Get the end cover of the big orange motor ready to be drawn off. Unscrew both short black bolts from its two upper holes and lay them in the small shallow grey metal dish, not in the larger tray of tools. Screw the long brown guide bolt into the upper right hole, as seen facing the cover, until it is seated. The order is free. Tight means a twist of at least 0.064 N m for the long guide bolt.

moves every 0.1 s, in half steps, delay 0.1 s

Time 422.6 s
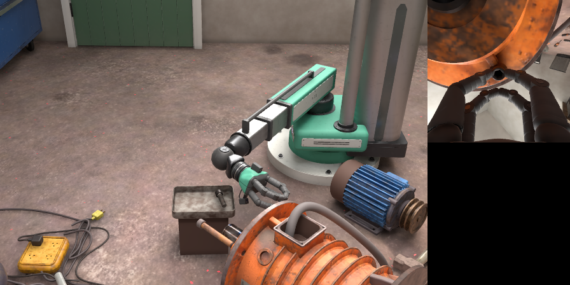C531 R542721534565513425569530566016t519484645i518517645m482505641r482495641e516713600

R504502504482500520500
R504502502482500520500
R504500502482500520500
R504498504482500520500
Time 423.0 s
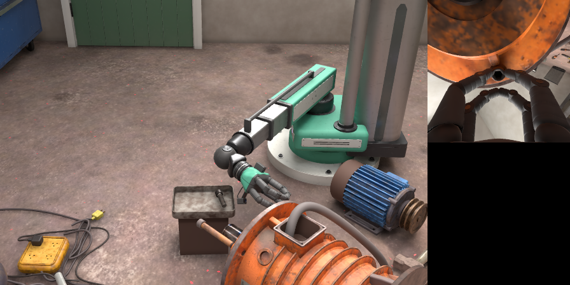C531 R543722534563514424563547561016t520484646i518517645m482505641r482495641e518713601

R507498505484500520500
R507498505484502520500
R509498505484502520500
R509498507484500520500
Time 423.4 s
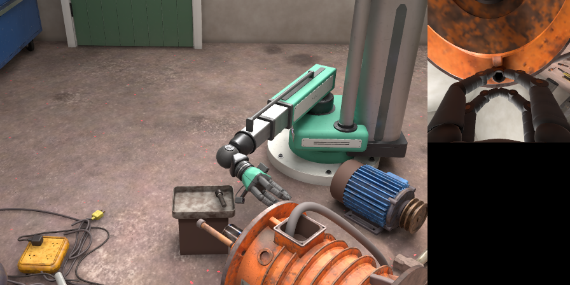C531 R543723534560515421555564554014t520486645i518516645m482505641r482495641e520713603

R509498507484498522500
R509498507486498520500i501468483
R507498507491498511500i502468483
R507496507494498505500i502468483
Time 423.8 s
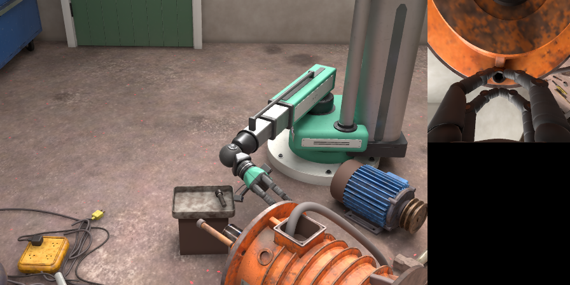C531 R543723534557516420544576547013t521486645i518515645m482505641r482495641e522713604

Ri502468483
Rt497521490i502468483
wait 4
R500498500500500500500
hold
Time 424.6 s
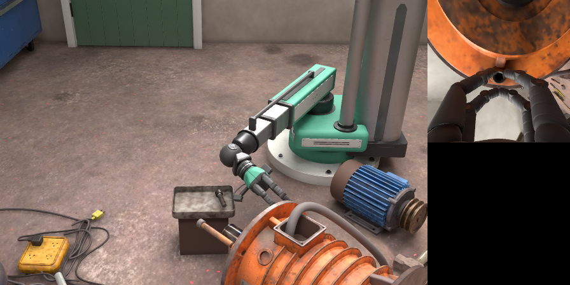C531 R543723534557516419542578546013t521487645i518516645m482505641r482495641e522713604

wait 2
R500498500500500500500
hold
Rm500481489r500519489
Rm500482489r500518489
hold
R500498500500500500500
Rm500483489r500517489
Rm500484489
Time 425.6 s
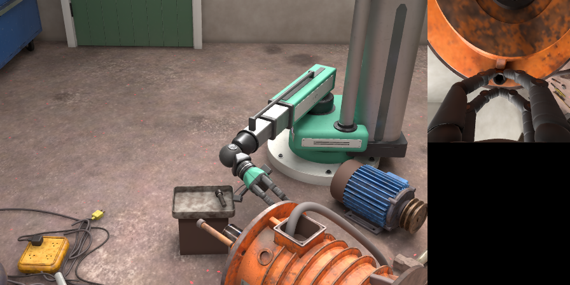C531 R543724534557517419543577547011t520489645i518516645m482505641r482495641e522713604

Rt499518490r500516489
Rt499511494i500479491m500492494r500508494
Rt500502499i500496499m500502500r500497500
Rt500499500i500501500m500506501r500494501
Rt500498500i500502500m500507501r500493501
Rt500497500i500502500m500506501r500494501
Rt499494500i500504500m500508502r500493502
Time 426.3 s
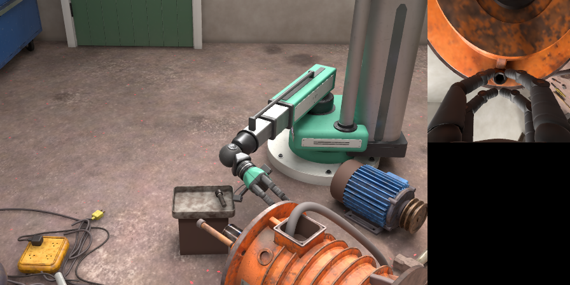C531 R543723534557517419543577547016t520487645i518519646m482510641r482490641e522713604

Rt499492501i500506500m500509504r500492504
Rt499493501i500504500m500509504r500491504
Rt499496501i500501500m500508504r500493503
Rm500509504r500496502
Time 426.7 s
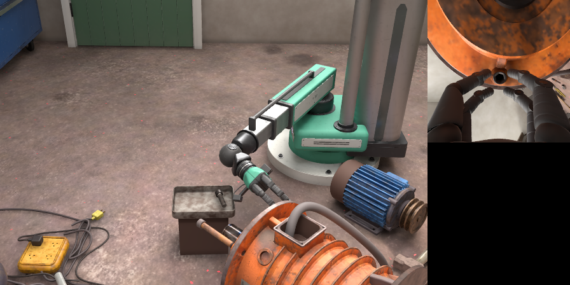C531 R543723534557517419543577546029t519479646i518524646m482516643r482481644e522713604

Rm500509504r500498501
R502502498i500499501m500510504r500499501
Rm500510504
R502500500t500501500i500499500m500504502r500501500
R503498510498500500500m500505502r500501500
